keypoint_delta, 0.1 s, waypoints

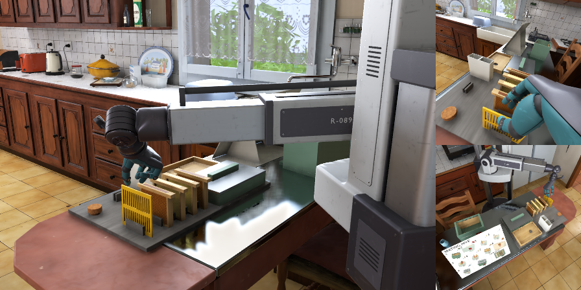R -213 393 1003, -36 90 26, 64 3 77, 23, tips 16 28 122, 24 67 123, 6 67 122, -9 31 79, -18 32 70. Base. Camera 550, 0 29 96, 100 0 0

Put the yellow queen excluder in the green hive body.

R501506498500502498505501505t500500500i500501500r500500499l500501501 B500500500
